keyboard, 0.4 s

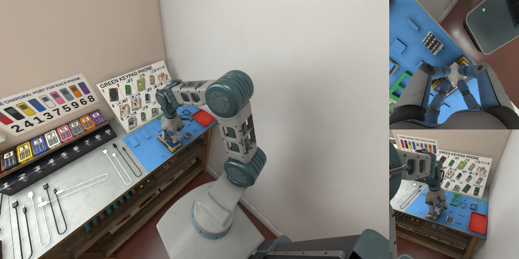R -110 607 478, 0 100 1, -72 1 -69, 27, tips 0 -23 158, 25 0 158, 0 23 158, -24 0 158. Base. Camera 666, 0 76 65, 100 0 0

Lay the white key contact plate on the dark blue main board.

> a8 f3 s17 x15
